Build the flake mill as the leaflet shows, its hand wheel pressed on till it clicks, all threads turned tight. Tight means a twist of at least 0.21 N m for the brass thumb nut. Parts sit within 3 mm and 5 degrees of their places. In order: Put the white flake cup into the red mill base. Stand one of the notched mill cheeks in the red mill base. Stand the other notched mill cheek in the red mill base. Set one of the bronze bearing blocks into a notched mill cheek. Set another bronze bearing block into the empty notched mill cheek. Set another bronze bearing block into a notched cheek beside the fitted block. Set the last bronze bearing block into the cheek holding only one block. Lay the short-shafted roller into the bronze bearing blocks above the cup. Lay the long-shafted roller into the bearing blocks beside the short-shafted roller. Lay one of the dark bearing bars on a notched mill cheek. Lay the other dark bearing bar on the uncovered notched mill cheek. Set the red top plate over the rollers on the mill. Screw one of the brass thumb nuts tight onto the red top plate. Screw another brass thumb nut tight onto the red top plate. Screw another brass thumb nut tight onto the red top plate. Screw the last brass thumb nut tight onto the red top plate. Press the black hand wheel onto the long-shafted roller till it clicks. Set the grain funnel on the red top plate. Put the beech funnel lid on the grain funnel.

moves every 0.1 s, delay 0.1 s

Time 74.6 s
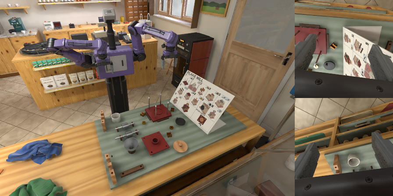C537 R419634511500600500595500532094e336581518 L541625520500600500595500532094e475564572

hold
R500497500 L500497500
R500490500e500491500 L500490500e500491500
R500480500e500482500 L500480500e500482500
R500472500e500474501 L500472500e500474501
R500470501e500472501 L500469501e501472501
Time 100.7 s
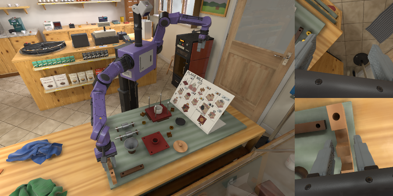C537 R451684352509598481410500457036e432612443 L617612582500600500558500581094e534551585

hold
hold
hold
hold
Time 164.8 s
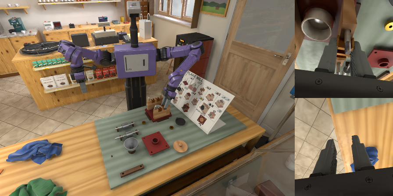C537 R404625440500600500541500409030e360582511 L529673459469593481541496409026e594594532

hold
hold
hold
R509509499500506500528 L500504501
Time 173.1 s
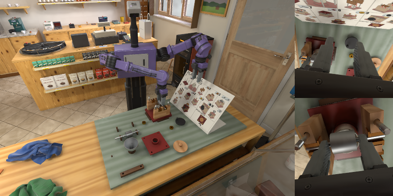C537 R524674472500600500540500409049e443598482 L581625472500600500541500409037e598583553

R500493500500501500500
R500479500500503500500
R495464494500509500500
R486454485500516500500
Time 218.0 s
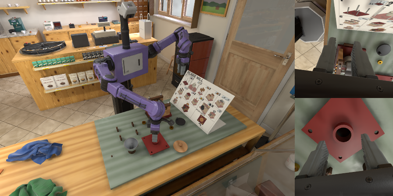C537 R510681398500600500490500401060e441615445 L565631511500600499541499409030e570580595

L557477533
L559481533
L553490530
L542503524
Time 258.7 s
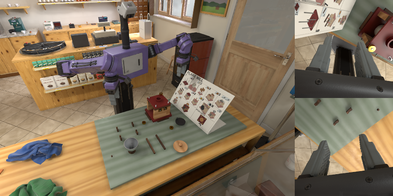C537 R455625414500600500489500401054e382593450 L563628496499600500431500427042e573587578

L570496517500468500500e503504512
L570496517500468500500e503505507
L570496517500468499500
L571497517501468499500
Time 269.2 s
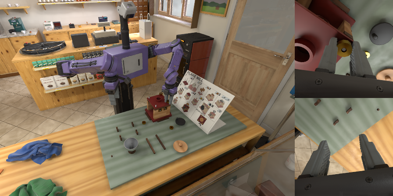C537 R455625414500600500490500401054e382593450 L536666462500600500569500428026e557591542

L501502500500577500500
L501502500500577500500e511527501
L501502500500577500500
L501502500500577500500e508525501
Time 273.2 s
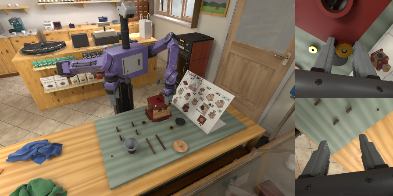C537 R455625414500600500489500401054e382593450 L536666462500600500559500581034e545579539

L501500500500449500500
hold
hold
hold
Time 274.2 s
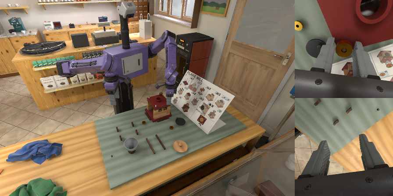C537 R455625414500600500489500401054e382593450 L536666462500600500509500600028e538575538

L500500500500569500500e525515506
L500500500500573500500
L500500500500574500500
L500500500500575500500e524521505
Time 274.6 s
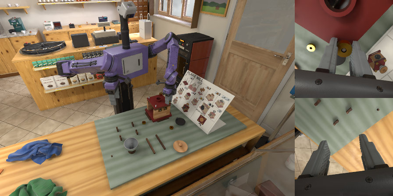C537 R455625414500600500490500401054e382593450 L536666462500600500570500571025e546579539

L500500500500575500500
L500500500500575500500
L500500500500574500500e518523503
L500500500500574500500
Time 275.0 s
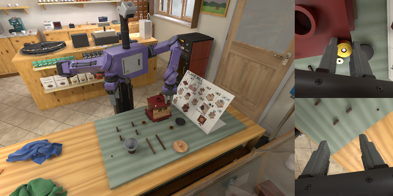C537 R455625414500600500489500401054e382593450 L536666462500600500600500494025e553586541

L500500500501574500500e515525502
L500500500501575500500
L500500500501575500500
L500500500500575500500e511524501
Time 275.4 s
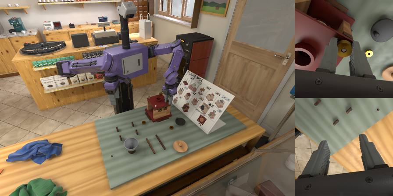C537 R455625414500600500490500401054e382593450 L536666462500600500562500422025e558593542

L500500500500574500500
L500500500501574500500e509526501
L500500500501575500500
L500501500501575500500
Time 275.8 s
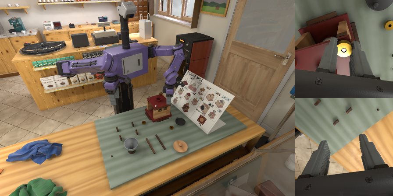C537 R455625414500600500489500401054e382593450 L536666462500600500483500402025e561601542

L500501500501575500500e504522500
L500501500501574500500
L500501500501575500500e502524498
L500501500501575500500
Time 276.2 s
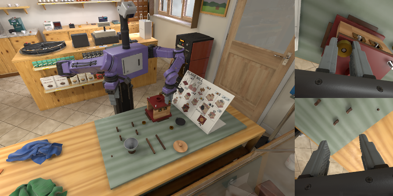C537 R455625414500600500489500401054e382593450 L536666463500600500415500448025e563608542

L500501500500575500500e501524498
L500501500500575500500
L500501500500575500500e499522498
L500501500500562500500
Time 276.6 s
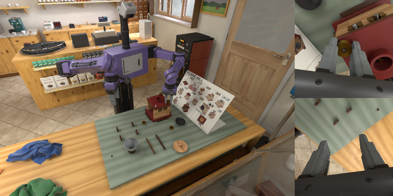C537 R455625414500600500489500401054e382593450 L536666463500600500404500529025e563615542

L500501500501539500500
L500501500500505500510
L499500500500470500509e500493499
L499500500500444500500
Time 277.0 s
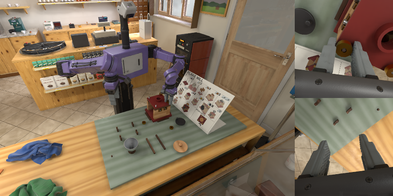C537 R455625414500600500489500401054e382592450 L536666463500600500432500573035e563619542

L499499500500430500500e500483500
L500499500500426500500
L500499500500425500500
L500500500500424500500e498478501
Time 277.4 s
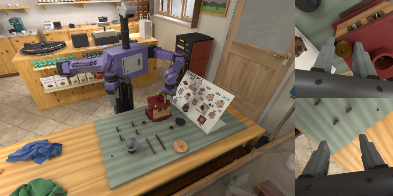C537 R455625414500600500489500401054e382592450 L536667462500600500401500514034e563614542

L500500500500424500500
L500500500500424500500e497481501
L500499500500424500500
L501499500500424500500
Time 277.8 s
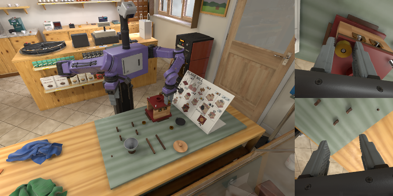C537 R455625414500600500490500401054e382593450 L536667462500600500425500434034e562607542

L500499500499425500500e494477500
L501499500500425500500
L500499500500425500500e492479500
L500499500500424500500
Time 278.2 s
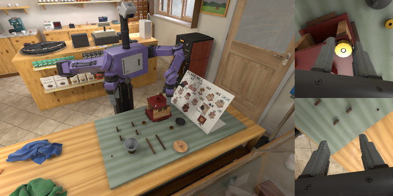C537 R455625414500600500489500401054e382593450 L536667462500600500500500400034e561599542

L500499500500424500500e489478499
L500499501500424500500
L500499501500425500500e487479498
L501499501500425500500
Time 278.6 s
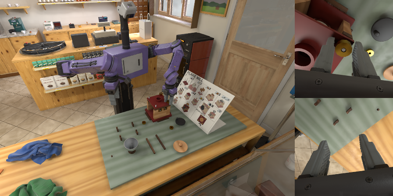C537 R455625414500600500489500401054e382593450 L536666462500600500576500435034e557592541

L500500500500425500500
L500500500500424500500e481479496
L500500500500424500500
L500499500500437500500
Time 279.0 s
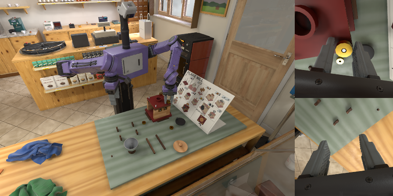C537 R455625414500600500489500401054e382593450 L536666462500600500599500515034e551584541

L501499500500460500500
L501499500500495500466e500500500
L500500500500530500500e512511502
L500500500500556500500
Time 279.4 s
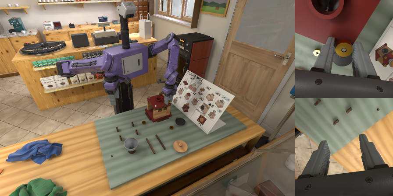C537 R455625414500600500489500401054e382593450 L536666462500600500578500563028e547580540

L500500500500570500500
L500501500500575500500e520522504
L500501500500576500500
L500501500500576500500e518525503
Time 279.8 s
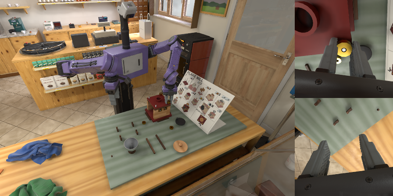C537 R455625414500600500489500401054e382593450 L536666462500600500600500500025e552585541

L500501500500576500500
L500501500500575500500e515526502
L500501500500575500500
L500501500500575500500
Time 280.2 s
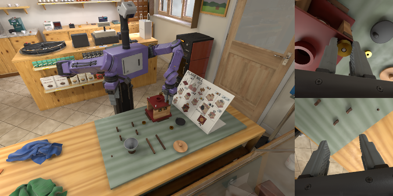C537 R455625414500600500490500401054e382593450 L536666462500600500565500424025e558593542

L500501500500576500500e510525501
L500501500501576500500
L500501500501576500500
L500501500501576500500e505522500
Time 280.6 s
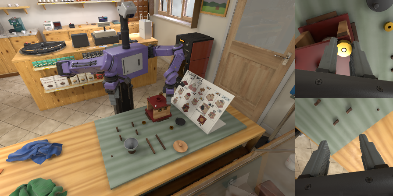C537 R455625414500600500489500401054e382593450 L536666462500600499485499401025e561601542

L500501500500576500500
L500501500500576500500e505525501
L500501500500576500500
L500501500500575500500e502524499
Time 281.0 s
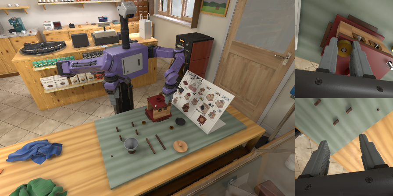C537 R455625414500600500489500401054e382593450 L536666463500600500422500438025e563608542

L500501500500575500500
Re499501500 L500501500500575500500e500524498
L500501500500576500500
L500501500500563500500
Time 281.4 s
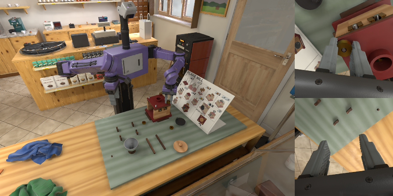C537 R455625414500600500490500401054e382593450 L536666463500600500404500528025e564615542

L500501500500541500500
hold
hold
hold
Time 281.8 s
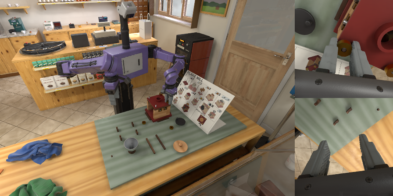C537 R455625414500600500489500401054e382593450 L536666462500600500434500575025e563619542

hold
L499501500500476500510e500497500
L499501500500452500509
L500501500500432500500e500485499
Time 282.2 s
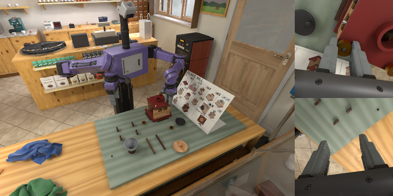C537 R455625414500600500489500401054e382593450 L536666463500600500432500573027e563619542

L500499500500426500500
L500499500500425500500
L500499500500425500500e499477502
L500499500500424500500
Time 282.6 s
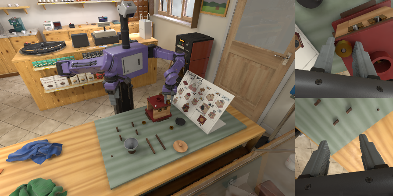C537 R455625414500600500489500401054e382592450 L536667462500600500400500503034e563613542

L500499500500424500500e497480501
L500499500500424500500
L500500500500425500500e495479500
L501500500500425500500
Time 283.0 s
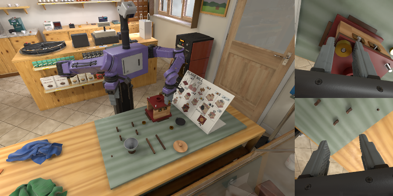C537 R455625414500600500490500401054e382593450 L536666462500600500432500426034e562606542

L501499500500424500500e494479500
L500499500500424500500
L500499500500424500500e491479499
L500500500500425500500
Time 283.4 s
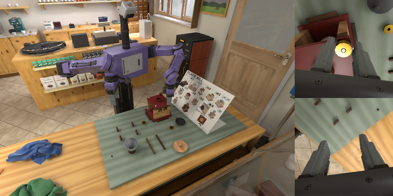C537 R455625414500600500489500401054e382593450 L536666462500600500511500401034e560598542

L500499501500425500500e489478499
L500499501500425500500
L500499501500424500500e486478498
L500500500500424500500
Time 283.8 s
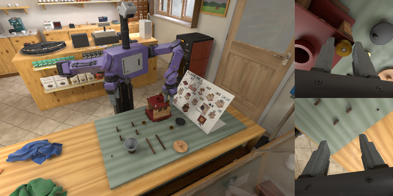C537 R455625414500600500489500401054e382593450 L536666462500600500582500443034e557591541

L500500500500424500500
L501499500500425500500e481480496
L501499500500428500500
L501499500500448500500
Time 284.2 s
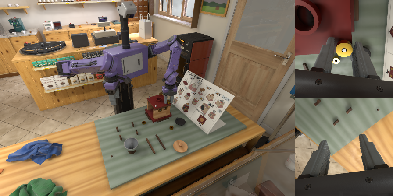C537 R455625414500600500489500401054e382593450 L536666462500600500597500525034e550583540

L500499500500475500466
L500500500500513500500
L500500500500544500500e515513503
L500500500500563500500
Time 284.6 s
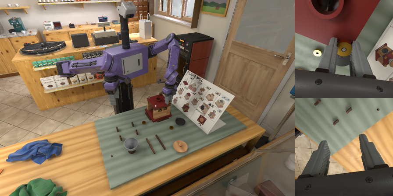C537 R455625414500600500490500401054e382593450 L536666462500600500579500561025e547580540

L500500500500571500500
L500501500500573500500e519523504
L500501500500574500500
L500501500500574500500
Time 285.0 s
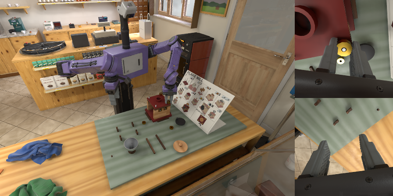C537 R455625414500600500489500401054e382593450 L536666462500600500600500491025e553586541

L500501500500574500500e515524503
L500501500500574500500
L500501500500573500500e513525502
L500501500500573500500
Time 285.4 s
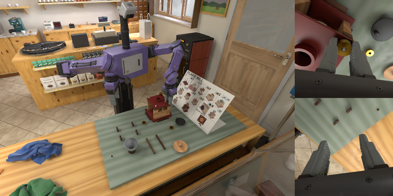C537 R455625414500600500490500401054e382593450 L536666462500600500560500420025e558594542

L500501500500573500500e510525501
L500501500500574500500
L500501500501574500500
L500501500501574500500e505523500
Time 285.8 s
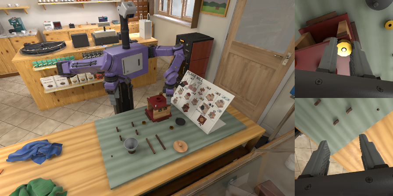C537 R455625414500600500489500401054e382593450 L536666462500600499482499402025e561601542

L500501500501570500500
L500501500500551500500
L500501500500529500500
hold
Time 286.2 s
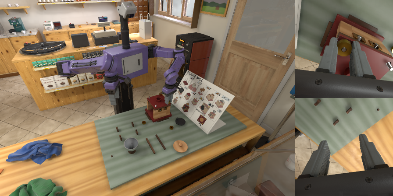C537 R455625414500600500489500401054e382593450 L536666463500600500419500441025e563608542

L500501500
hold
hold
R507511505500492500489 L500501500500502500511
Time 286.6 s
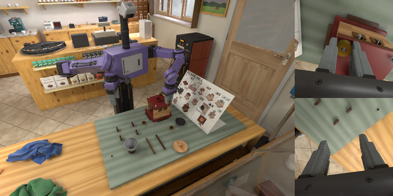C537 R455625414500600500489500401054e382593450 L536666462500600500414500449025e563608542

R514523511500482500500 L500499500
R522536517500470500500 L500487500
R526542520500462500500 L502471502e500487503
R527544522500458500500 L507455508e503479509
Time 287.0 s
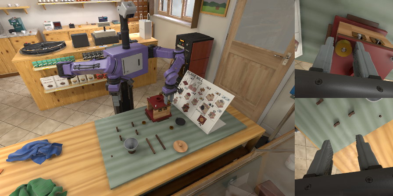C537 R458631416500600500505500400043e383594449 L536666462500600500414500450036e563608542

R527544522500456500500 L515446517e508475518
R526542522500455499500 L525449529e515476529
R526541521500455499500 L535457540
R525540520500455499500 L541467547
